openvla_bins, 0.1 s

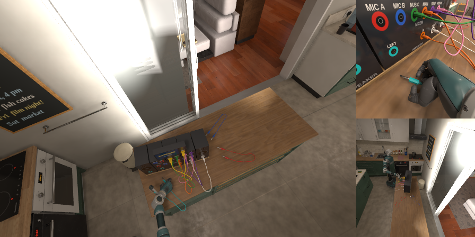R -106 515 1316, -21 8 98, 80 -56 21, 14, tips 17 26 107, 17 67 108, 6 44 74, -10 40 66, -21 39 59. Base. Camera 2213, -14 -52 -84

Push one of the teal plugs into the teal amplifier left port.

128 128 128 128 128 128 38 128 128 128 128 128 128 128 128 128 128 128 128 128 128 128 128 128 128
